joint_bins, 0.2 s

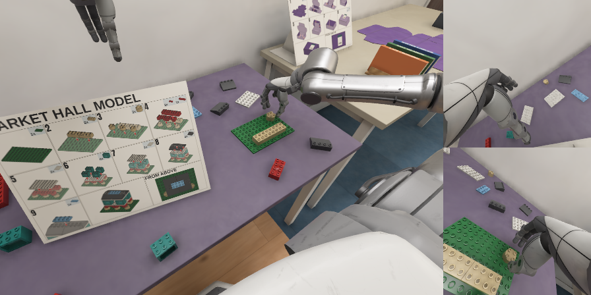R joints -4 90 -12 119 60 -44 40, 532 -526 51, 0 2 -100, 100 2 0, 42, tips 14 21 134, 25 80 135, 7 79 135, -11 43 71. L joints 114 28 -82 66 -97 78 -116, 680 -104 324, 0 0 -100, -100 0 0, 104, tips 9 10 133, 25 -112 135, 6 -113 135, -11 -113 131. Torso joints 579. Base. Camera 121 -45 535, 55 -35 -75, -54 -84 0

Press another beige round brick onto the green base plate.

125 138 136 130 139 129 128 103 128 128 128 128 128 128 128 128 128 128 128 128 128 128 128 128 128 128 128 255 128 128 128 128 128 128 128 128 128 128 128 128 128 128 128 128
